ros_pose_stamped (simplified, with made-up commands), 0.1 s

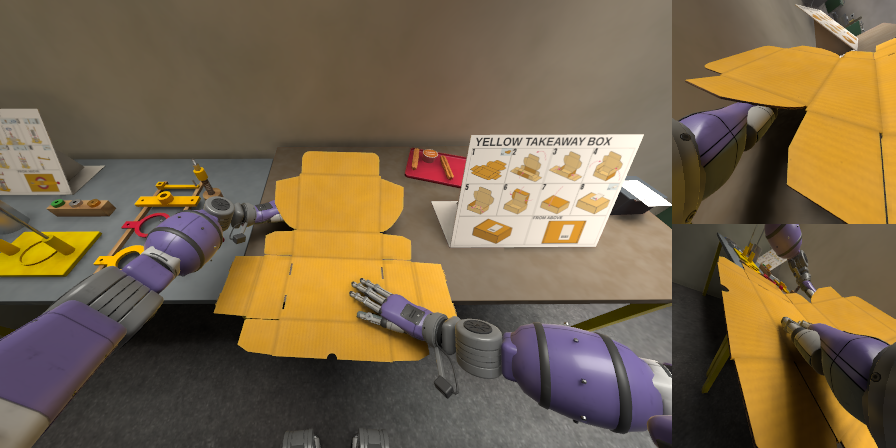R 334 -117 738, 19 20 -96, 63 72 28, 32, tips 56 104 75, 27 145 95, 4 156 99, -18 146 96. L 615 132 768, 12 -37 -92, -57 73 -37, 29, tips 54 -105 74, 27 -143 97, 4 -153 102, -17 -145 97. Base. Head -1 50. Camera 159 0 1319, 65 -1 -76, -1 -100 0
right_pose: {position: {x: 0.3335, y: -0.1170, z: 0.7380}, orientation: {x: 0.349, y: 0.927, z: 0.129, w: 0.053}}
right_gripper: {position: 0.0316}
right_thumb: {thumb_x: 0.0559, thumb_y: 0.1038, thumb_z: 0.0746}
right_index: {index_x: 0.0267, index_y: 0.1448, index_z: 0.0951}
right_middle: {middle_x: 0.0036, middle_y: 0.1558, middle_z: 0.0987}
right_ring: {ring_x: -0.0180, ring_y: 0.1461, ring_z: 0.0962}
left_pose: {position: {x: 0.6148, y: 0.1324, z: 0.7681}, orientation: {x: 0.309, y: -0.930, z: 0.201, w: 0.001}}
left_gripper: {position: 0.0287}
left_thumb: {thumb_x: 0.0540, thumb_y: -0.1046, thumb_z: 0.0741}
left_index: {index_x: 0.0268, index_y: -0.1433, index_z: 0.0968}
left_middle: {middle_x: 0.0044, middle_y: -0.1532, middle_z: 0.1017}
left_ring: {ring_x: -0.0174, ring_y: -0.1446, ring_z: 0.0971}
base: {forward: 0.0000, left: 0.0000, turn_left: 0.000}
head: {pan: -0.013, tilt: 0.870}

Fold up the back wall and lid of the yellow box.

right_pose: {position: {x: 0.3288, y: -0.1208, z: 0.7255}, orientation: {x: 0.352, y: 0.930, z: 0.098, w: 0.037}}
right_gripper: {position: 0.0164}
right_thumb: {thumb_x: 0.0557, thumb_y: 0.1039, thumb_z: 0.0745}
right_index: {index_x: 0.0267, index_y: 0.1348, index_z: 0.1062}
right_middle: {middle_x: 0.0056, middle_y: 0.1408, middle_z: 0.1137}
right_ring: {ring_x: -0.0177, ring_y: 0.1387, ring_z: 0.1044}
left_pose: {position: {x: 0.6054, y: 0.1270, z: 0.7958}, orientation: {x: 0.262, y: -0.947, z: 0.183, w: -0.004}}
left_gripper: {position: 0.0291}
left_thumb: {thumb_x: 0.0557, thumb_y: -0.1039, thumb_z: 0.0734}
left_index: {index_x: 0.0268, index_y: -0.1431, index_z: 0.0967}
left_middle: {middle_x: 0.0044, middle_y: -0.1530, middle_z: 0.1023}
left_ring: {ring_x: -0.0177, ring_y: -0.1448, ring_z: 0.0971}
base: {forward: -0.0001, left: 0.0000, turn_left: 0.000}
